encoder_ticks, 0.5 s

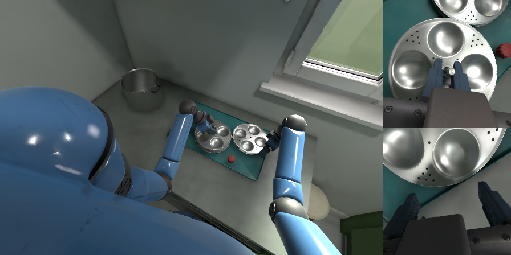R joints -13 33 72 3 -103 -54, 616 -79 56, 3 7 -100, 93 -38 0, 94. L joints 11 9 108 30 -98 -52, 548 195 95, 37 -44 -82, -76 -65 0, 17. Torso joints 632. Base. Camera 92 39 769, 50 31 -81, 53 -85 0
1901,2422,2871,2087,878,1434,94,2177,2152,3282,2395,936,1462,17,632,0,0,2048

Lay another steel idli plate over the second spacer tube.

1901,2422,2871,2087,878,1434,94,2177,2151,3283,2395,936,1462,40,632,0,0,2048
